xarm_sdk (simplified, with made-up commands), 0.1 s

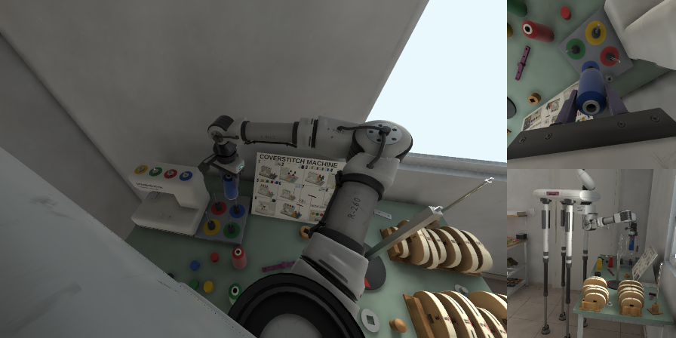R 556 311 992, -1 1 -100, 7 100 0, 46. Base. Head 29 46. Camera 241 38 1479, 61 33 -72, 48 -88 0
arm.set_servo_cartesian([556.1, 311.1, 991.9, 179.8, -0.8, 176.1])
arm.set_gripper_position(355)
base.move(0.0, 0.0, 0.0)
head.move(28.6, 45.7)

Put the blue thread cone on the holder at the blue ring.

arm.set_servo_cartesian([565.8, 306.7, 988.0, 179.8, -0.6, 176.1])
arm.set_gripper_position(301)
base.move(0.1, -0.1, 0.0)
